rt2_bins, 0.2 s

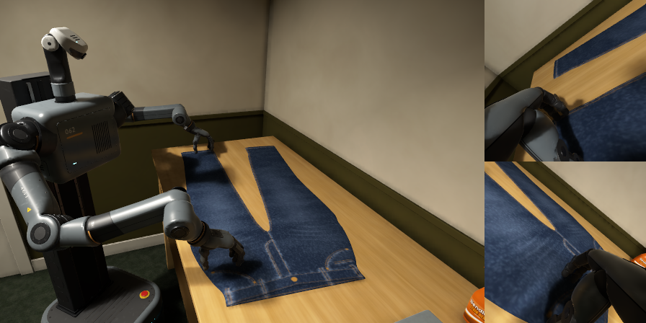R 680 -93 41, 1 6 -100, 63 77 5, 68, tips 17 4 124, 27 89 125, 6 89 124, -16 89 121. L 214 605 37, 5 1 -100, -61 -79 -4, 68, tips 17 -4 124, 27 -89 125, 6 -89 125, -16 -89 121. Camera 999 -690 668, -36 83 -42, 91 41 2

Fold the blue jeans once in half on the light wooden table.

0 137 118 126 128 128 140 72 128 128 128 128 128 128 128 128 128 128 128 128 102 110 126 129 128 126 73 128 128 128 128 128 128 128 128 128 128 128 128
